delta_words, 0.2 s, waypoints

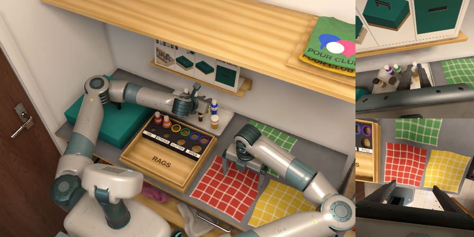R 162 1209 699, 0 100 0, 86 0 -51, 128. L 48 1212 1114, 40 61 68, 86 0 -51, 22. Base. Camera 1404, -5 77 64, 100 7 0

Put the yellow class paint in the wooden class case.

R right 0 tipaway 0 L left 79 up 1 near 13 tipnear 1 close 2 B500500500
